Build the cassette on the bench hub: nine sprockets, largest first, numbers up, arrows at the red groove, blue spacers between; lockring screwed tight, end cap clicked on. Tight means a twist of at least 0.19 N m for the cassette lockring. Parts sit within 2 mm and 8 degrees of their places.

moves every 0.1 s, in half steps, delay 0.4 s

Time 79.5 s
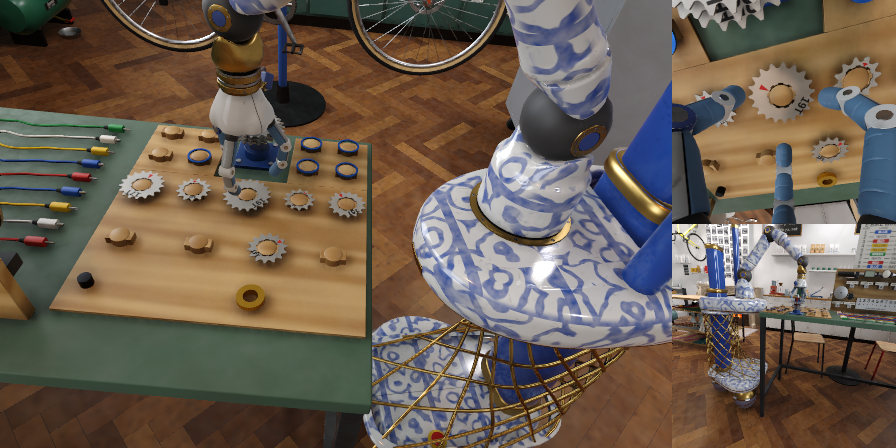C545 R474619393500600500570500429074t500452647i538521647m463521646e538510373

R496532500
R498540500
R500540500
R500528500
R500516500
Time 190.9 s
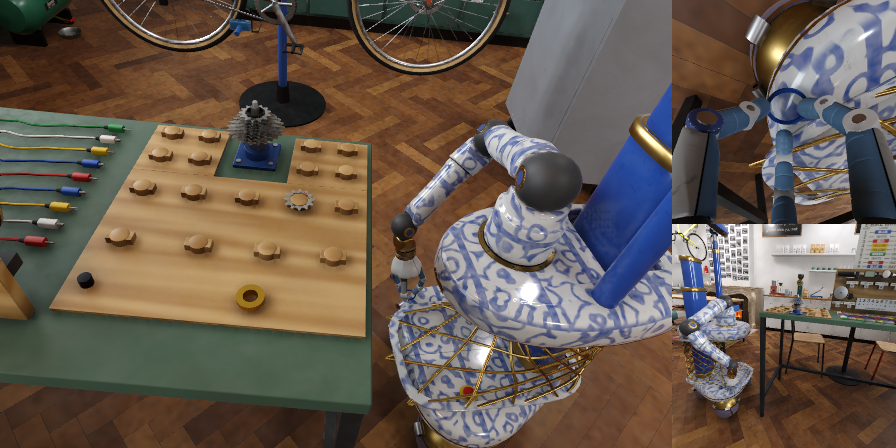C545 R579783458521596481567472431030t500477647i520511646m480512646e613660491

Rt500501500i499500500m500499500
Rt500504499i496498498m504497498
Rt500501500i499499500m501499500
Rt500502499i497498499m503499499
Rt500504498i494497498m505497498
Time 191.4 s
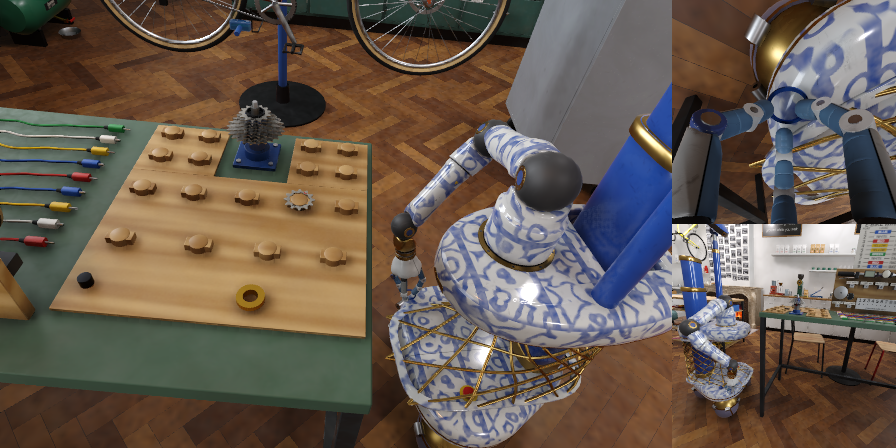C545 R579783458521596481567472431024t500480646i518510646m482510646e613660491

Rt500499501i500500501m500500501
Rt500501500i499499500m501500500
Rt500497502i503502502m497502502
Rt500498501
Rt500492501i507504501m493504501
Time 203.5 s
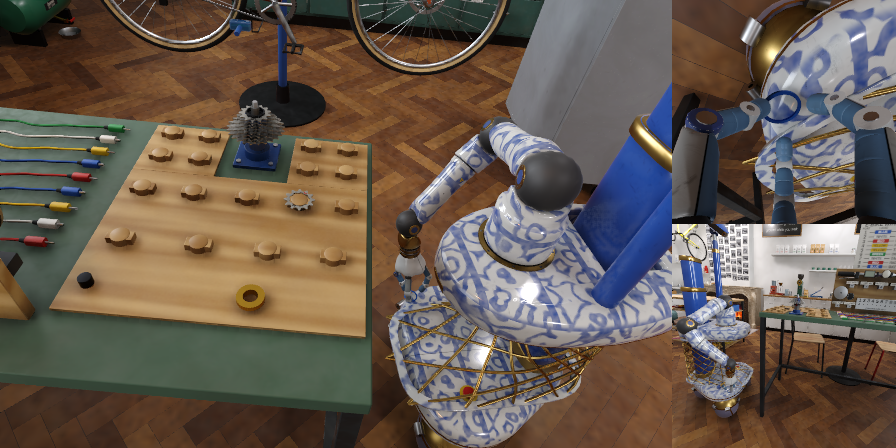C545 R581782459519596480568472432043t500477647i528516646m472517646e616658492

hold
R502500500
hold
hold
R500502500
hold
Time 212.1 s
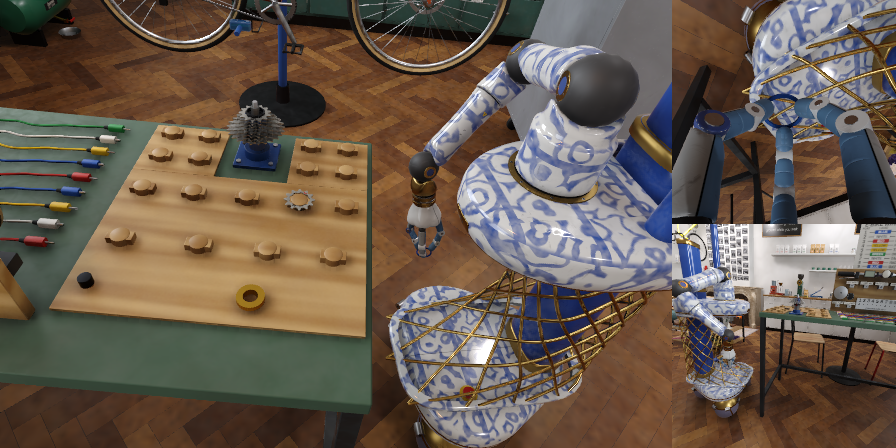C545 R581731459519596480568472432025t500480648i518510648m482511649e617610493

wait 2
R498500504500496500500
R498502512500488500500
R496502522502478502500
R494504530502470502500
R490504538502460502500e456480508
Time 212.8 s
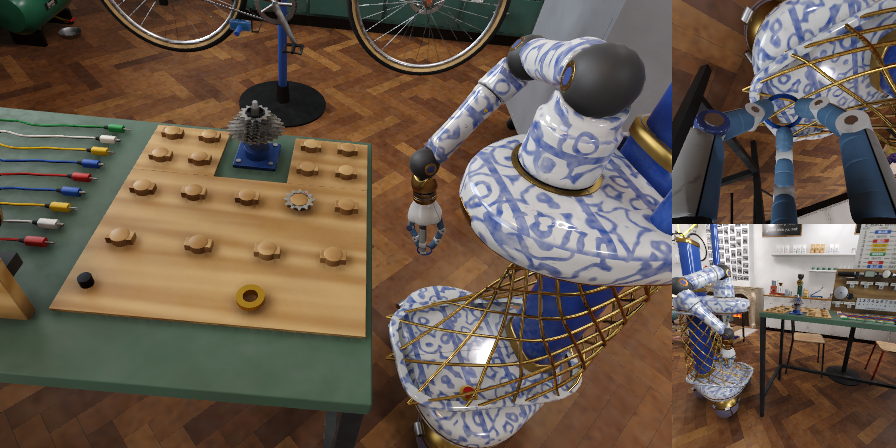C545 R581730459519596480568472432025t500480648i518510648m482511649e617607492

R486502546502450502500e446476508
R482500554502442502500e444472506
R480498560500432504500e436470502
R474496566500422504500e430460500
R468490572502412504500e422456496
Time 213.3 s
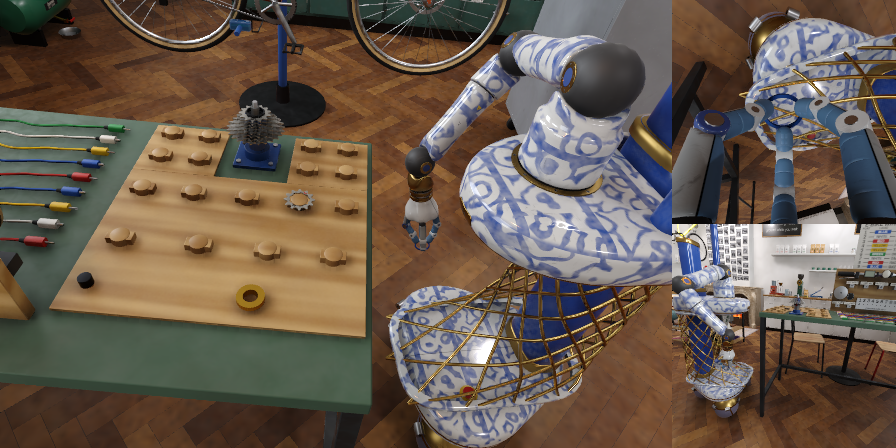C545 R580731466522597486582474449025t500480648i518510648m482511649e610605493

R464484576500402504500e414446490
R458476576498392506500e412442484
R450470578498382506500e408434474
R444462576496374504500e398432460
R440454570496370504500
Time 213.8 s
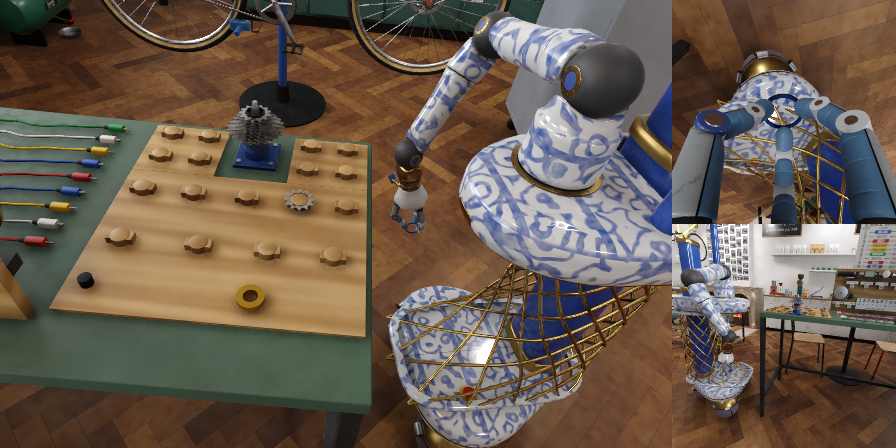C545 R574730483523597502597477510025t500481648i518510648m482511649e592596494

R438446564496368502500e408444444
R440438556494364500500e430450452
R436428550492350498500e470448474
R442420546492342494500e496452492
R444416538496344494500e502452494
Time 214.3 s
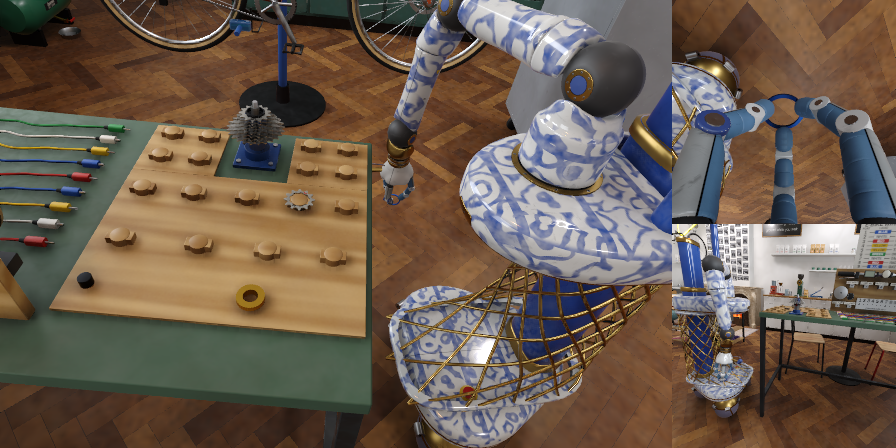C545 R559722504507598516536482592025t500481648i518510648m481511649e569580486

R452416528496352494500e502454492
R462418524498364494500e502458492
R470420520500374494500e502460490
R476422514500382494500e502460488
R480424512502392494500e500460486
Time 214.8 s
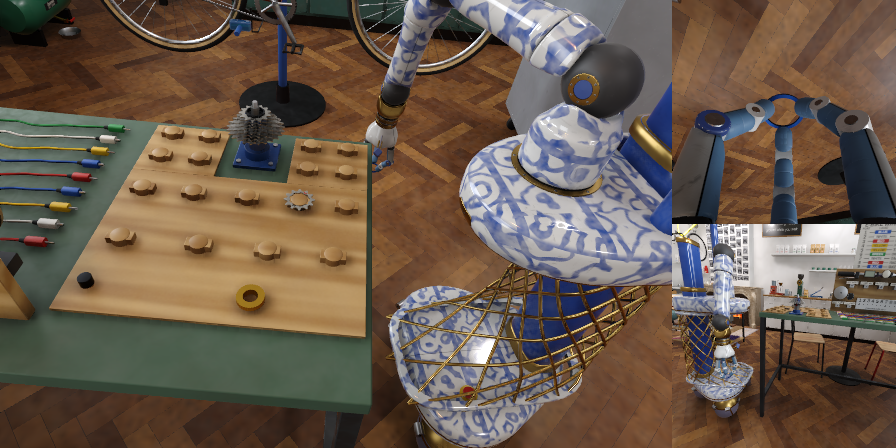C545 R543702516492599507416489554025t500481648i518510648m481510649e560566479

R484428512502404496500e502460486
R490434510502414496500e502464486
R494440508502422496500e506464486
R496444506504430498500e506466488
R496450506502442500500e508468488
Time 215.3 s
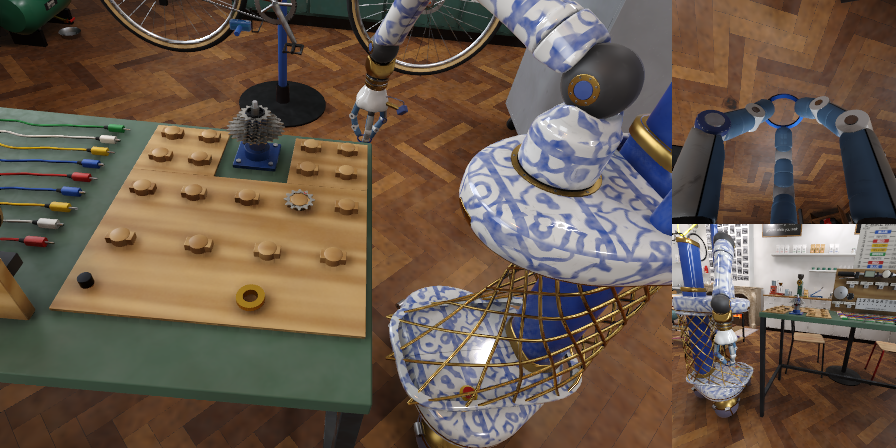C545 R536681521496600498416495446025t500481648i518510648m481510649e561554476

R498456504502452500500e506474490
R500462504502460498500e506478492
R500470504502468498500e504482492
R500478502500478500500
R500488500500488500500
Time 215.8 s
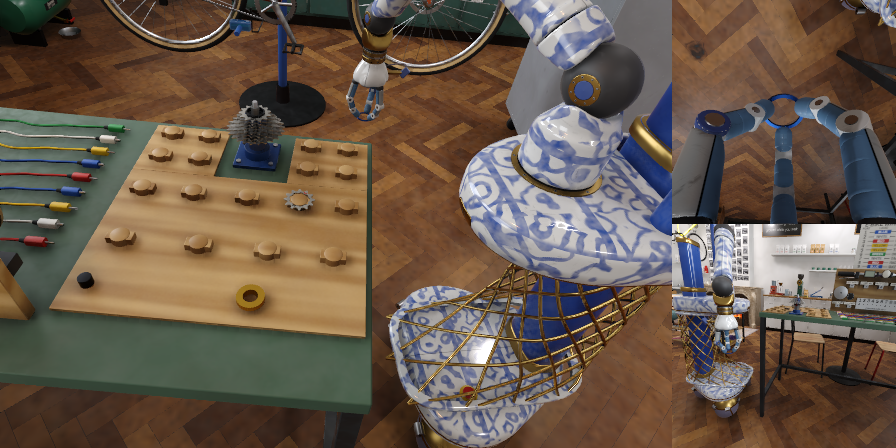C545 R534665523499600499470499405025t500481648i518510648m481510649e562545473

hold
R498498500500498500500
hold
R500500500
hold
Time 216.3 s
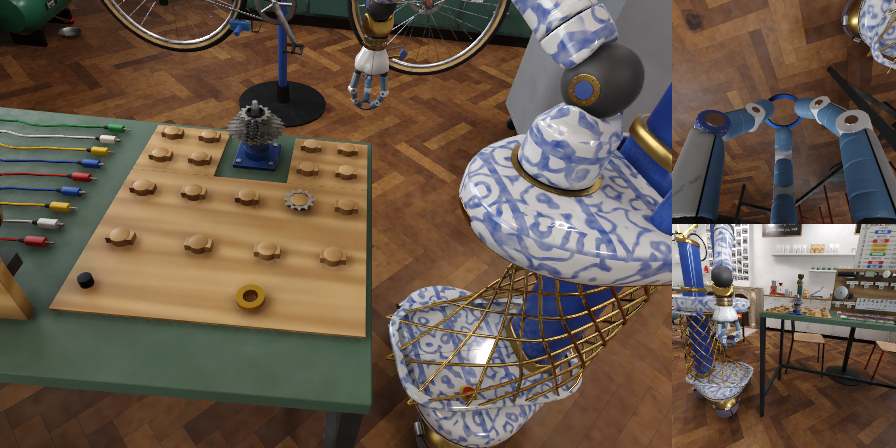C545 R534658524500600500496500400025t500481648i518510648m481510649e564540471

B504504500
B513512500
B523521500
B532529500
B537534499
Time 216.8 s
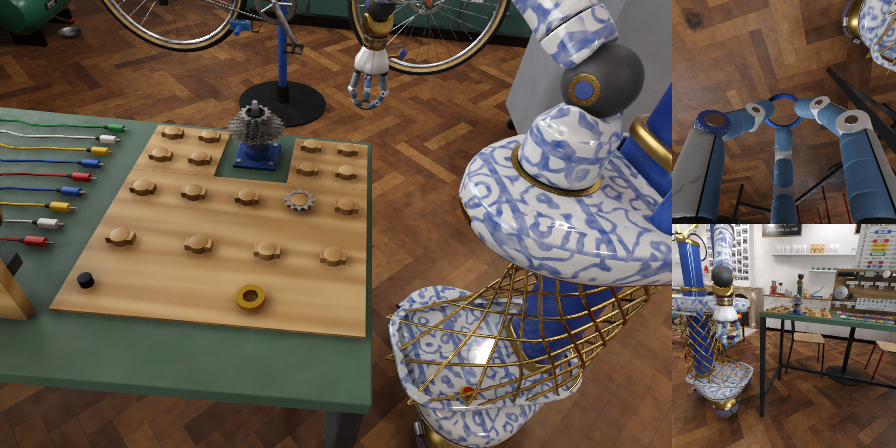C545 R534658524500600500497500400025t500481648i518510648m481510649e564540471

B539536499
B538536500
B535532500
B527525499
B517515499
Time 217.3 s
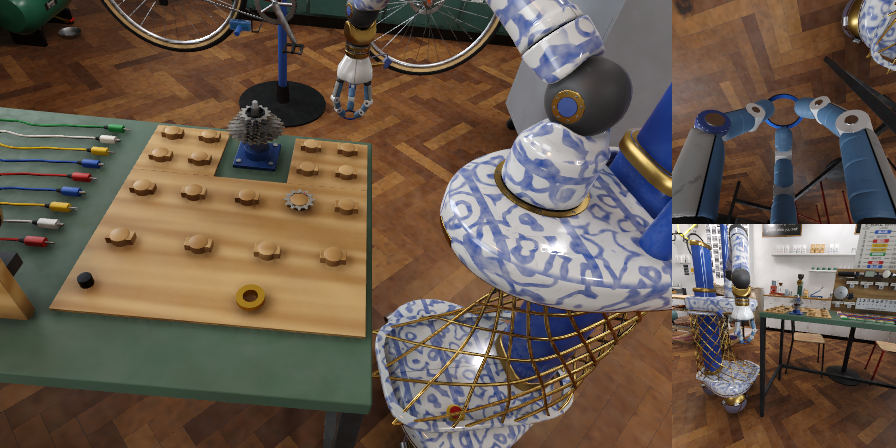C545 R521658508500600500496500400025t500481648i518510648m481510649e553541458

hold
hold
hold
hold
hold
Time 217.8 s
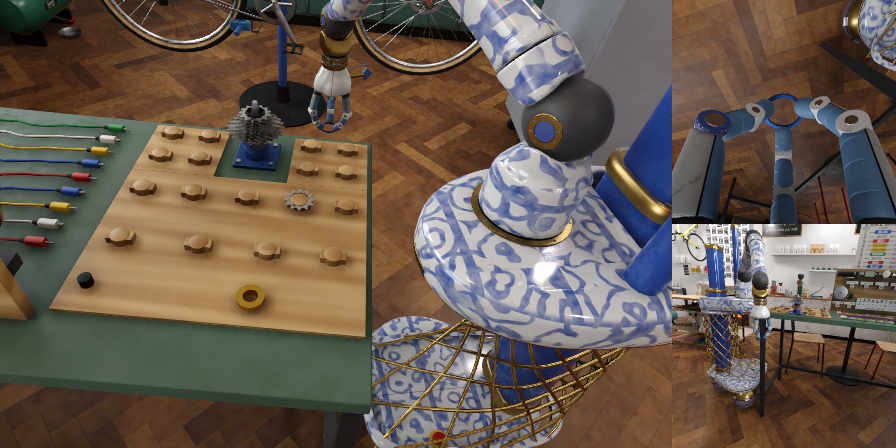C545 R509658494500600500496500400025t500481648i518510648m481510649e539540441

hold
R500484498
R498466498
R496442498
R494424496
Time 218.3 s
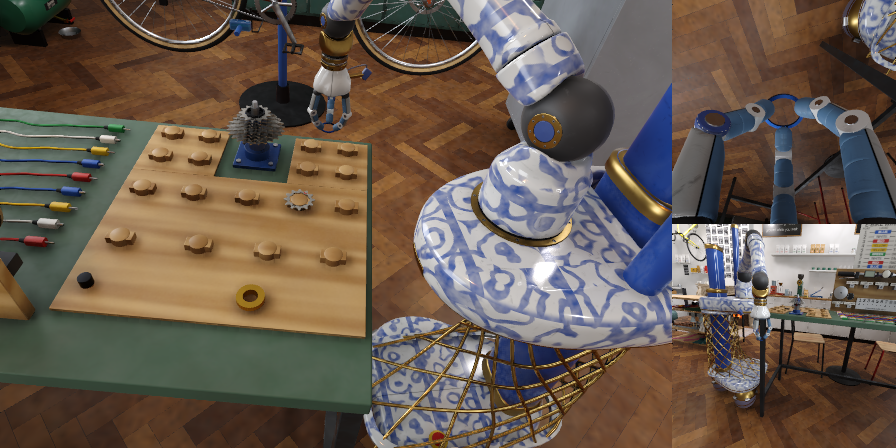C545 R509658494500600500496500400025t500481648i518510648m481510649e539540441

R492406494
R492396494
R492390492
R488390488
R484392476
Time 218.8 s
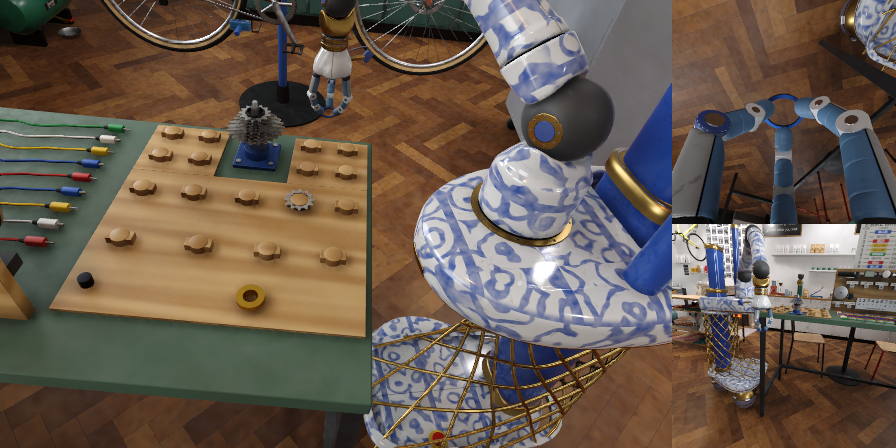C545 R508644493500600500496500400025t500481648i518510648m481510649e541534438

R478398466
R472408450
R466420434
R458438420
R454456410
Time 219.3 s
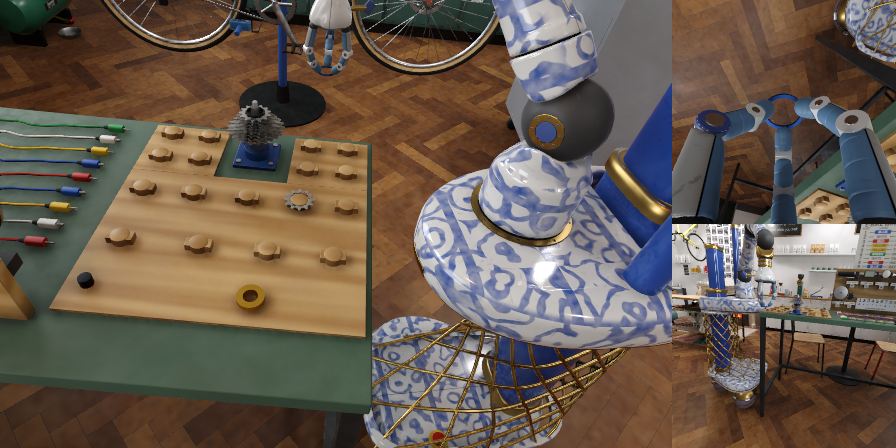C545 R505616489499600500496500400025t500481648i518510648m481510649e546520428

R452476404e494478446
R452490398
R452500398
R454504400
R454506400
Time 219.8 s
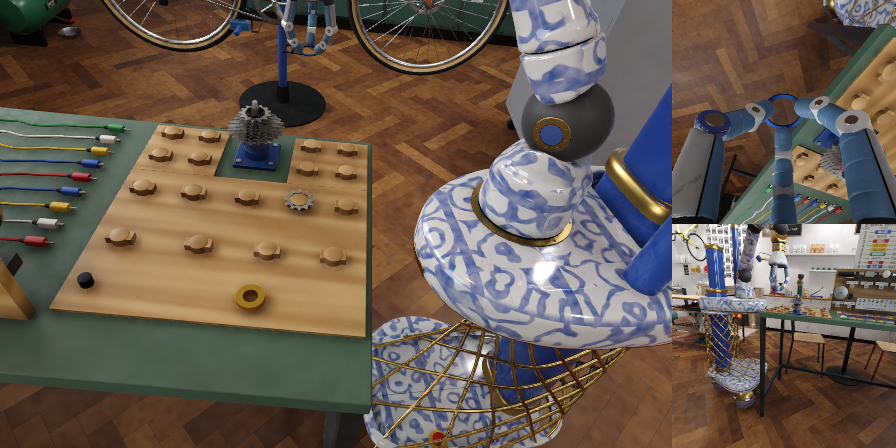C545 R495599470500600501496501400025t500481648i518510648m481510649e548511415

R454508400
R458508408
R464506422
R472504442
R482502460
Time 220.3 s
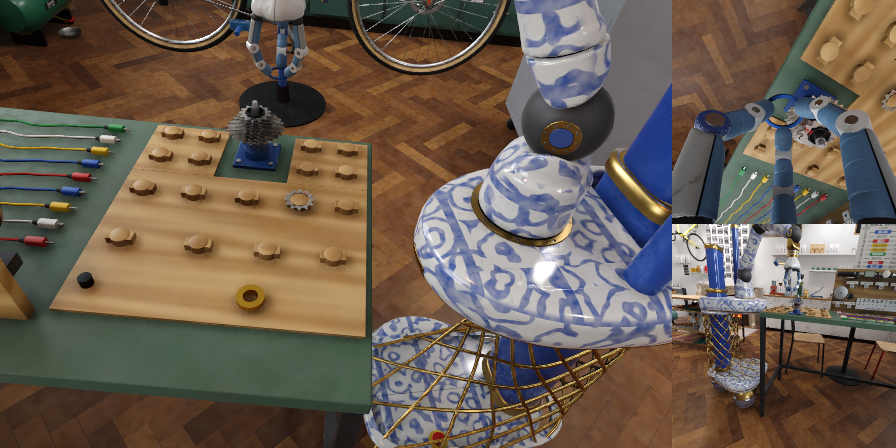C545 R483599445500600500496500400025t500481648i518510648m481510649e546507403

R490500480
hold
hold
hold
R498510498502500496500
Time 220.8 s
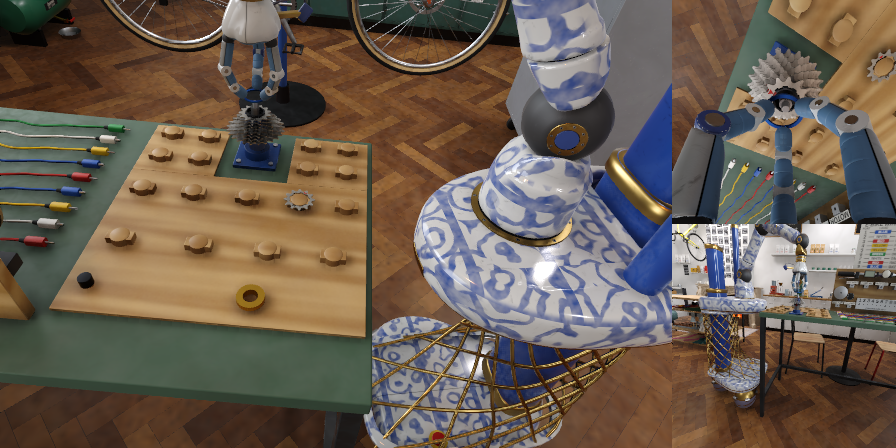C545 R474600426500600500496500400025t500481648i518510648m481510649e544507397

R496520498504500490500
R494528496508500486500
R494528496510500484500
R494522496508500486500
R496514498506500490500
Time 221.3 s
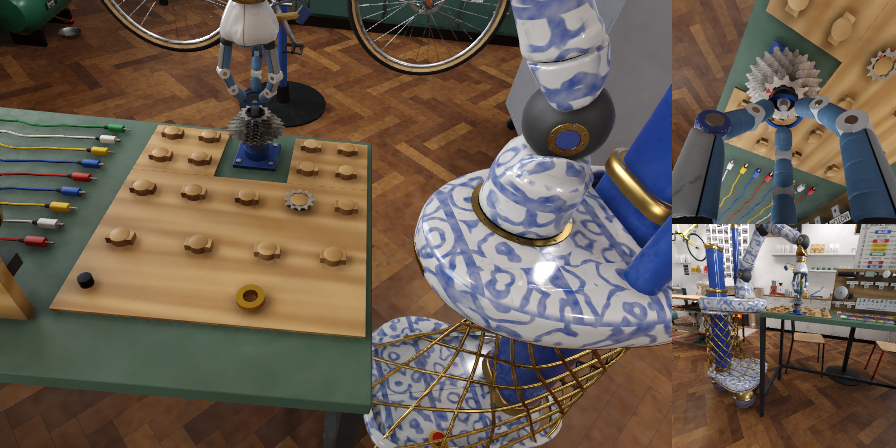C545 R474601426501600501496501400025t500481648i518510648m481510649e543508397

R500506500
R504504502500500498500
R506502504
R506500504
R506500502496500508500
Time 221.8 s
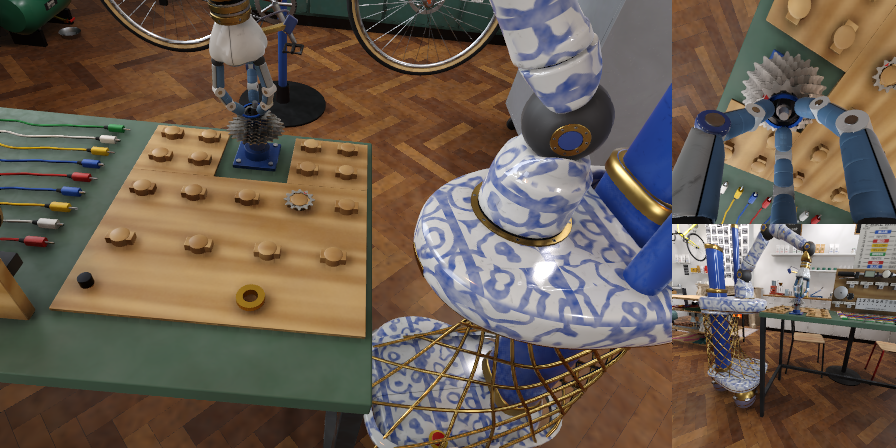C545 R473607426513599507496508400025t500481648i518510648m481510649e535513395

R504502502492500516500
R504502502490500520500
R502502502492500516500
R500502500494500510500
R500502500
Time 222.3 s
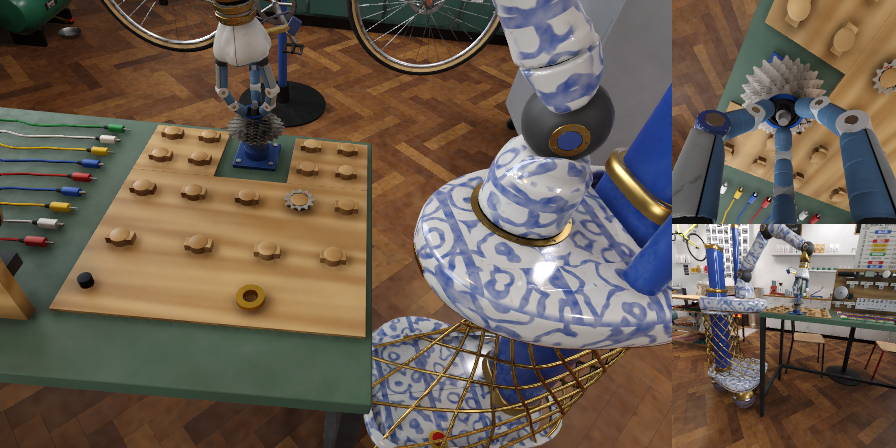C545 R474608426512599506496506400025t500481648i518510648m481510649e536512396

hold
hold
Rt500504499i497498499m504498499
Rt500501500i499500500m500501500
R498500500t500499500i501501500m499501500
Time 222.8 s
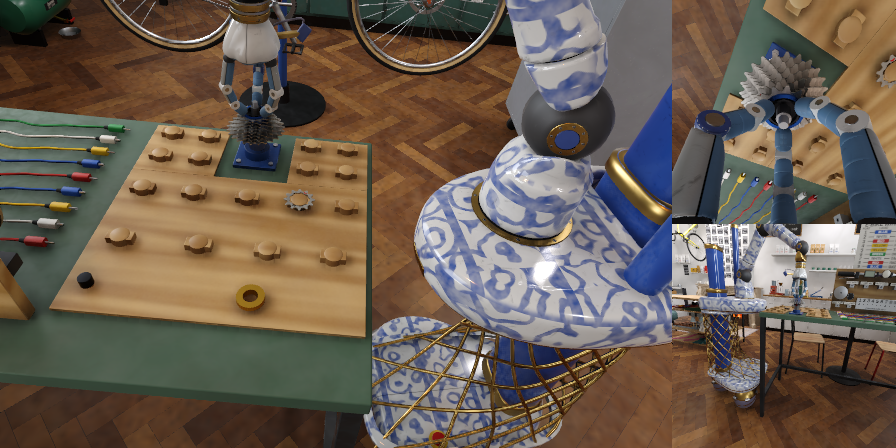C545 R474608426500600500496500400025t500481648i519510648m481510649e541509398

Rt500498500i502501500m498501500
Rt500497500i502501500m497501500
Rt500496500i503502500m497502500
Rt500493499i506504499m494503499
Rt500493499m495503499
Ri503502499m497502499
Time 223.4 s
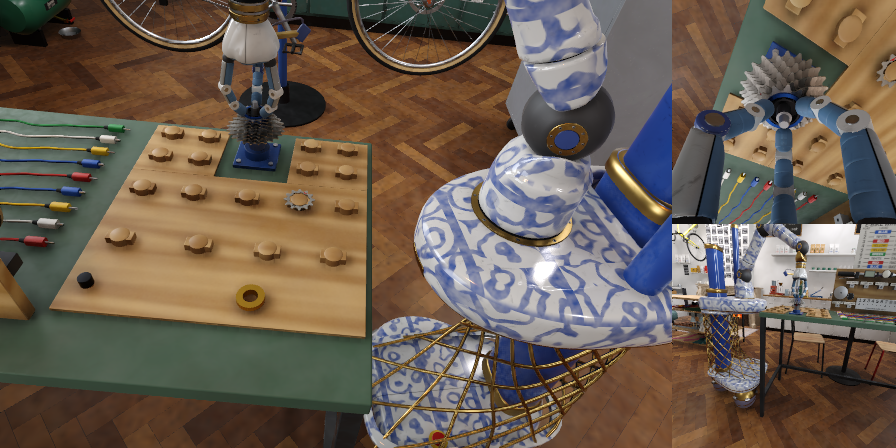C545 R474608426500600500496500400027t500480648i519510648m481511649e541509398

Ri501501499m499501499
hold
hold
R504488496
R510470488
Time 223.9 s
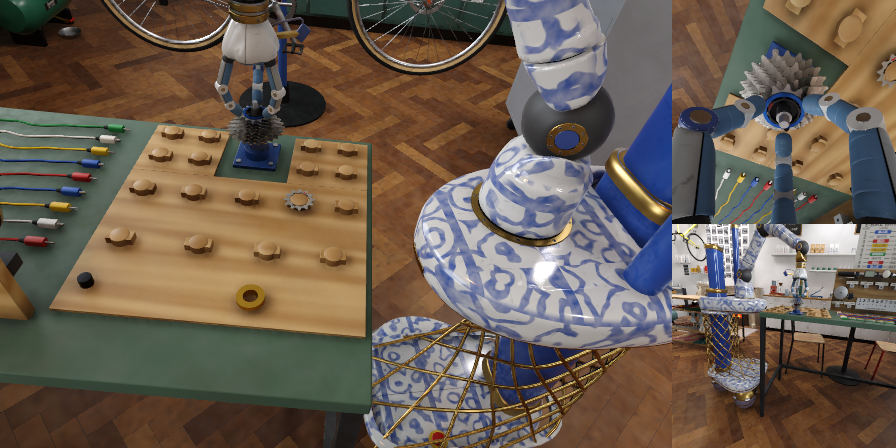C545 R474608426500600500496500400041t500472647i525514648m475514648e541509398

R522464468500506500500i499500500m501500500
R538472442500518500500
R550486424500528500500
R558500416500536498500
R558514416500540498500
R556528418500540498500
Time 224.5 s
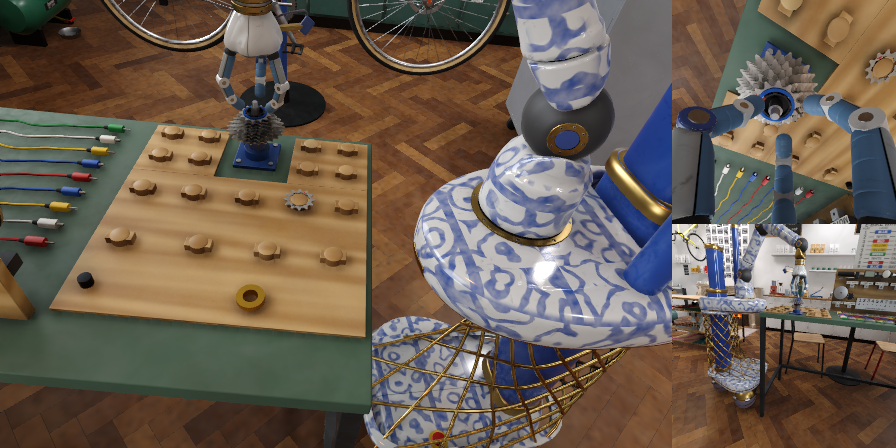C545 R475604424500600500495500400042t500471647i525514647m475514647e545506396

R548544428498532498500
R538560444498520498500
R526562464
R514552480500502500500
R506534492
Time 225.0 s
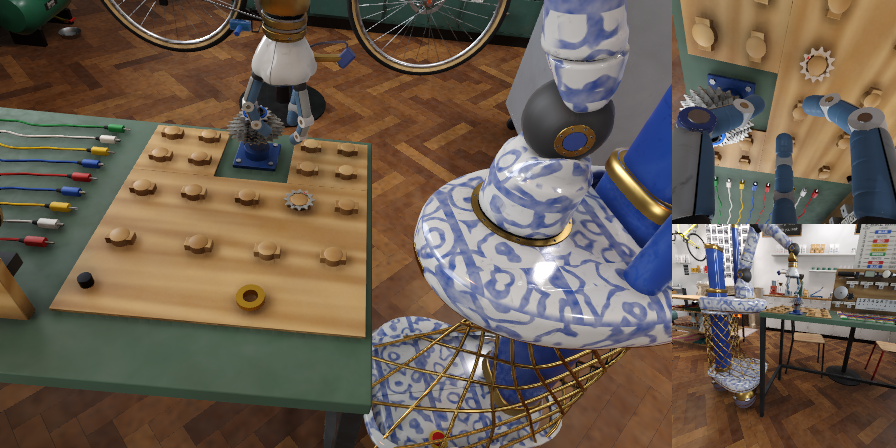C545 R490605402500600501463501407041t500471647i524514647m476514647e558499386

hold
R500502500
hold
hold
hold
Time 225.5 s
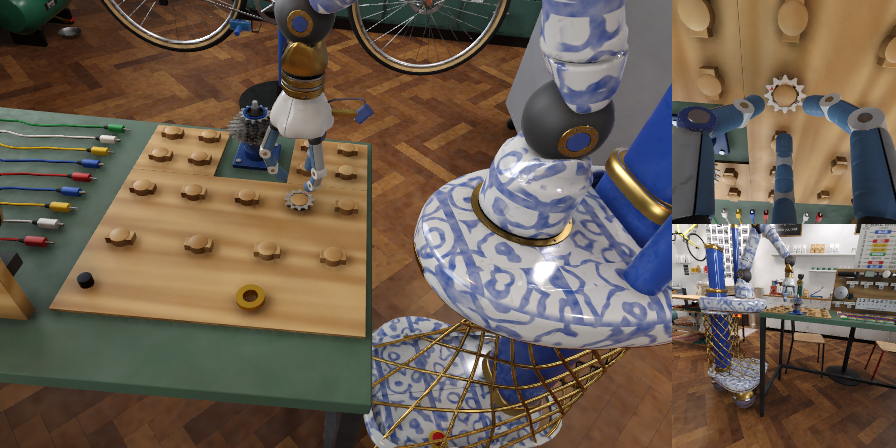C545 R496619393500600501455501411041t500471647i524514647m476514647e555500384

R500514500
R498530500
R498542500
R498542500
R500530500
R500518500
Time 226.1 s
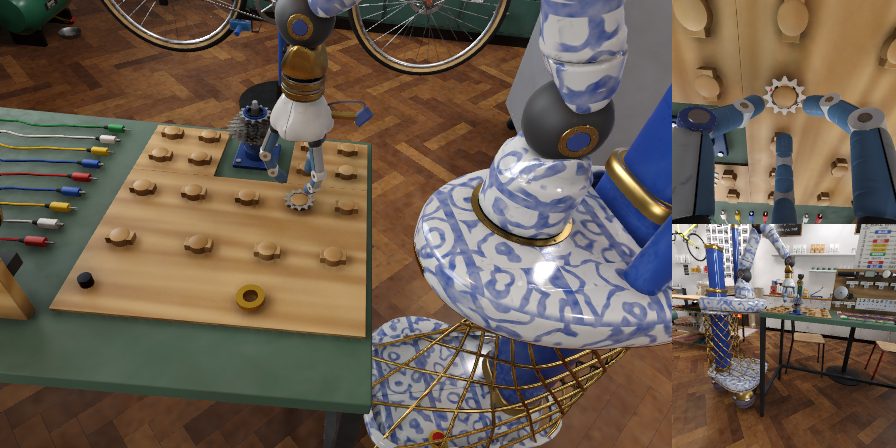C545 R496619393500600500455500411041t500471647i524514647m476514647e554501385

hold
R500502500498502500500
Rt500501500
R500502500500500500500t500501499i501500500
hold
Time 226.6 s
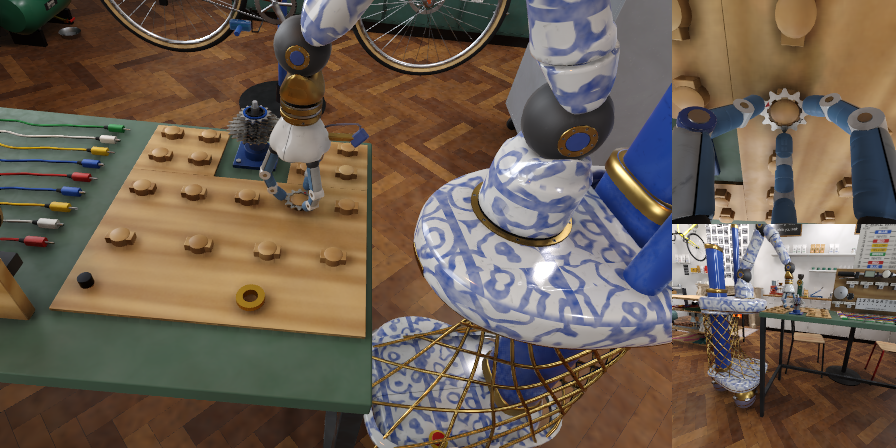C545 R496629393500600500455500411041t500471647i524514647m476514647e547504385

Rt500504499i498499500m503498499
Rt500505500i496498500m505497499
hold
Rt500504500i496498500m504498500
Rt500502499i497499499m503498499
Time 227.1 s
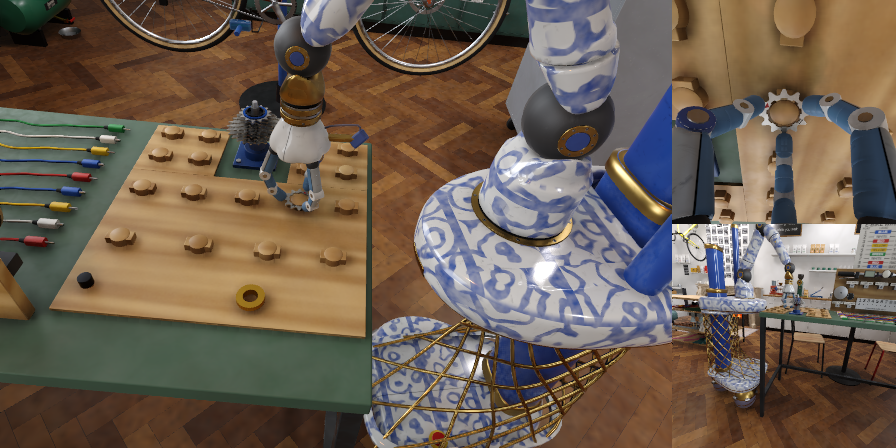C545 R496629393500600500455500411041t500471646i524514646m476514647e547504385

Rt500505498i492496497m507496497
Rt500508497i488494495m511493495
hold
R502500500
R502486500
R500468502
R498442504500496500500
R494424508500488500500
R484416522500480500500
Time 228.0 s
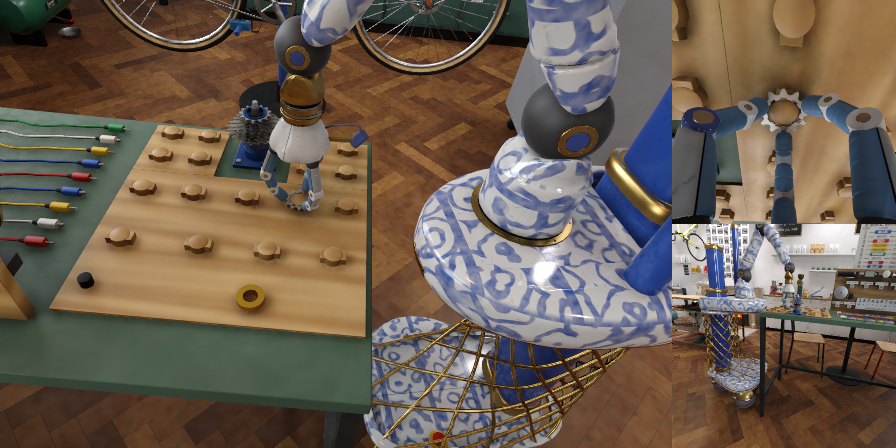C545 R496629393500600500455500411036t500475647i524513647m477513647e548504385

R474420540500474500500
R462436558500472500500
R452452572500470500500
R448470580500468498500
R446482582502470500500
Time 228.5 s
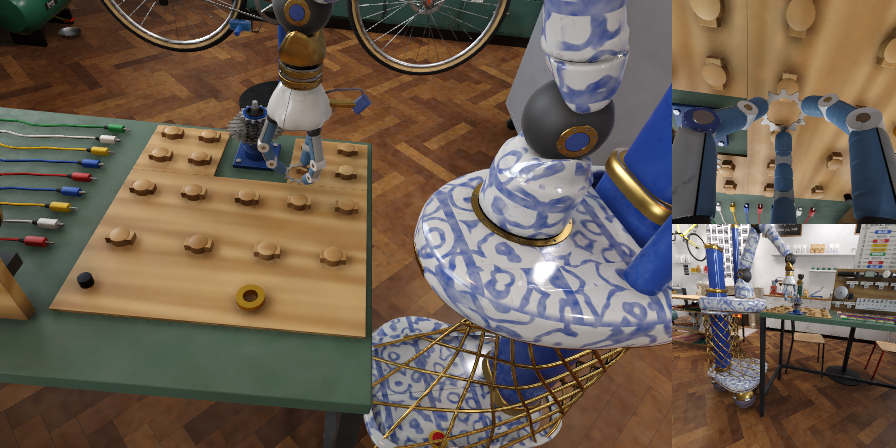C545 R494613395500600500462500408036t500475647i523513647m477513647e557500385

R448492578502476500500
R452496572500482502500
R462500556500490502500
R474500540
R488500520
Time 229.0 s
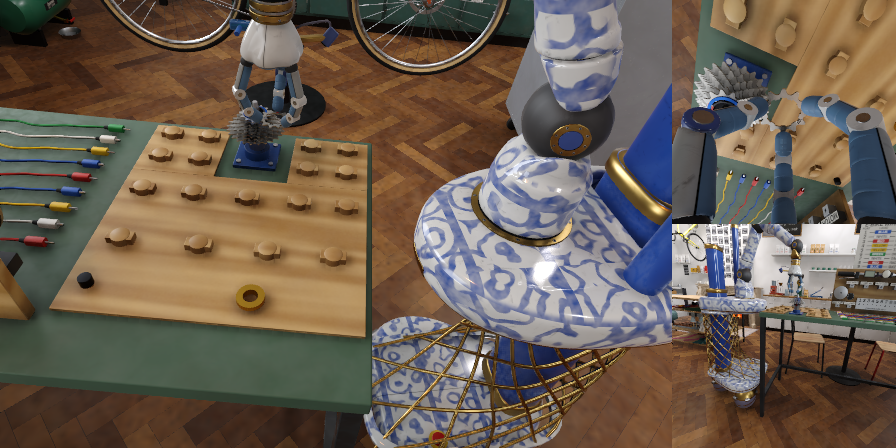C545 R484602411501600499486499401036t500475647i523513647m477513647e552502391

hold
hold
R500500498
hold
hold
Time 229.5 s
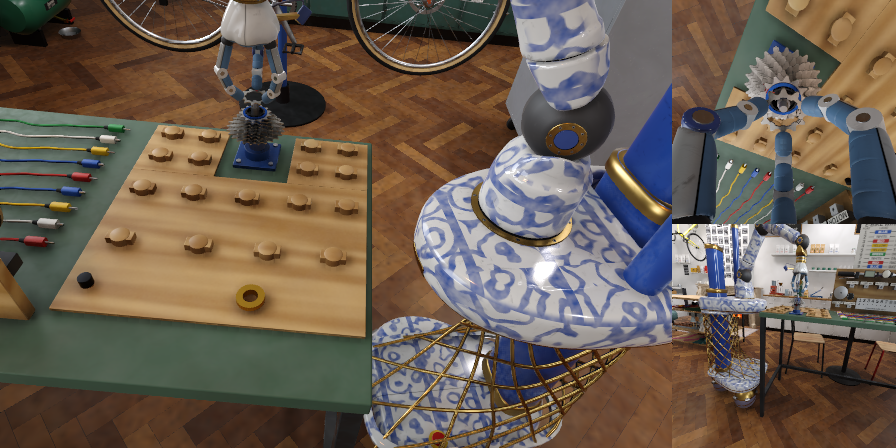C545 R474601426500600499497499400036t500475647i523513647m477513647e543508398

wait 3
R498508496502498498500
R496518494502496496500
R494524496504496492500
R496526498506498490500
R498520498504500492500
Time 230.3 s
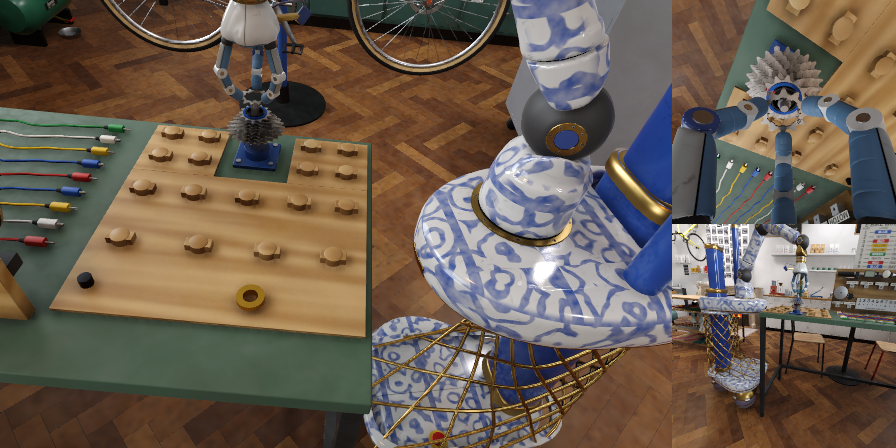C545 R474601426500600500496500400036t500475647i523513647m477513647e543508397

R500514498
R502506502
R504502504
R504500504
R506500502500500502500
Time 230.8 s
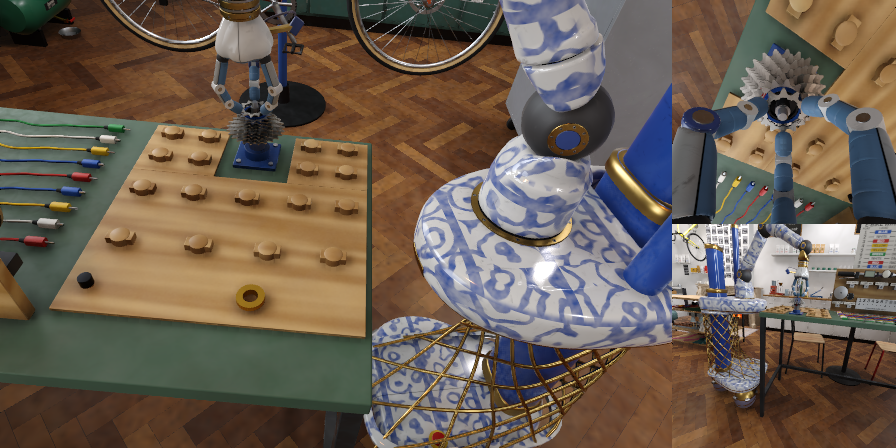C545 R473607425506600503499503400036t500475647i523513647m477513647e538511397

R504500500498500506500
R504500502496500510500
R500502502494500510500
R498502500
hold
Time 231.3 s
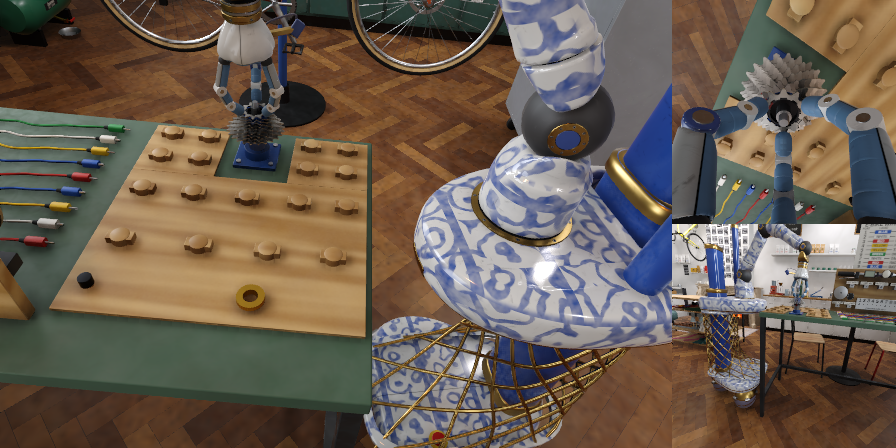C545 R474608426506600503499503400036t500475647i523514647m477512647e539510397

hold
Rt500507497i490494496m510495496
Rt500501499i496498498m504498498
Rt500495500i503502500m497503500
Rt500492500i505503500m494504500
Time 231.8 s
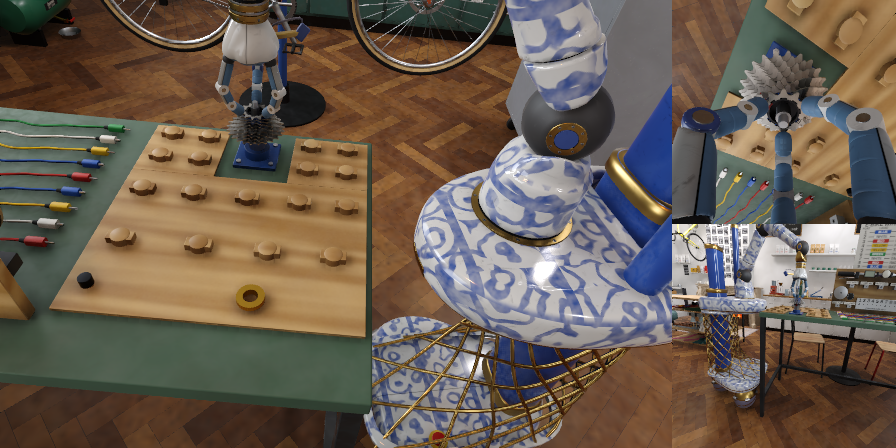C545 R474608426500600500499500400036t500475647i523514647m477512647e541509398

Ri506504500
Ri504502500
Rt500499500i501501500
hold
R500488496
R502470490
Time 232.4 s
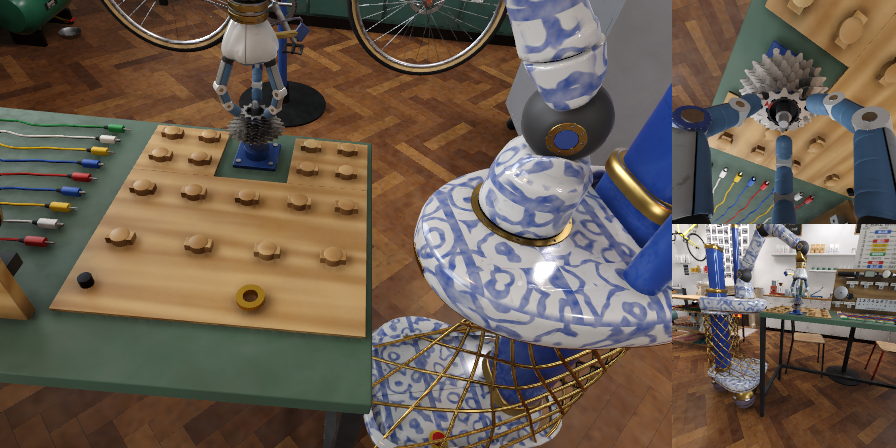C545 R474608426500600500499500400049t500467646i528516647m472516647e541509398

R504460468
R506464438
R510478414
R512492402
R512502398498502500500
R510504396
